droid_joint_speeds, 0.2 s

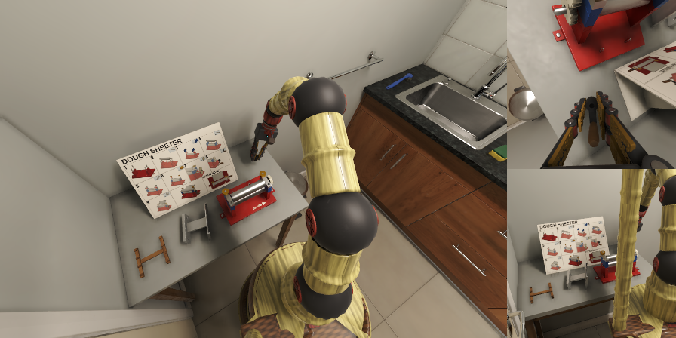R joints 12 23 37 74 22 55 -17, 632 -36 942, -6 32 -94, 15 94 31, 21. Torso joints 251. Base. Camera 47 168 1731, 54 -17 -83, -31 -95 0

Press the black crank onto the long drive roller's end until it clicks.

[0.43, 0.13, -0.06, 0.01, 0.58, 0.65, 0.18, 1.00, 0.000, 0.000, 0.000, 0.00]
